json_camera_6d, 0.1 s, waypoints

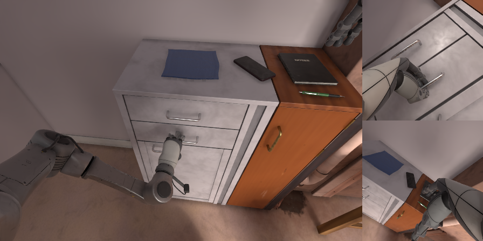R 334 -134 367, 0 68 74, 12 -73 67, 104, tips 9 -10 133, 25 112 135, 7 113 135, -11 113 131. L -4 89 764, 19 -18 97, -13 97 20, 13, tips 16 -35 134, 25 -65 135, 7 -64 135, -10 -43 72. Camera 684, 0 -68 -74
{"right": {"position": [0.334, -0.134, 0.367], "rotation": [-0.993, -0.088, 0.081, 0.120, -0.730, 0.673], "gripper": 0.104, "thumb": [0.009, -0.010, 0.133], "index": [0.025, 0.112, 0.135], "middle": [0.007, 0.113, 0.135], "ring": [-0.011, 0.113, 0.131]}, "left": {"position": [-0.004, 0.089, 0.764], "rotation": [0.973, 0.168, -0.160, -0.134, 0.970, 0.205], "gripper": 0.013, "thumb": [0.016, -0.035, 0.134], "index": [0.025, -0.065, 0.135], "middle": [0.007, -0.064, 0.135], "ring": [-0.010, -0.043, 0.072]}}

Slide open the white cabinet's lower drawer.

{"right": {"position": [0.334, -0.133, 0.366], "rotation": [-0.993, -0.087, 0.082, 0.120, -0.730, 0.672], "gripper": 0.104, "thumb": [0.009, -0.010, 0.133], "index": [0.025, 0.112, 0.135], "middle": [0.007, 0.113, 0.135], "ring": [-0.011, 0.113, 0.131]}, "left": {"position": [-0.004, 0.089, 0.764], "rotation": [0.971, 0.173, -0.167, -0.138, 0.969, 0.203], "gripper": 0.007, "thumb": [0.016, -0.037, 0.134], "index": [0.025, -0.062, 0.135], "middle": [0.007, -0.059, 0.135], "ring": [-0.010, -0.043, 0.072]}}
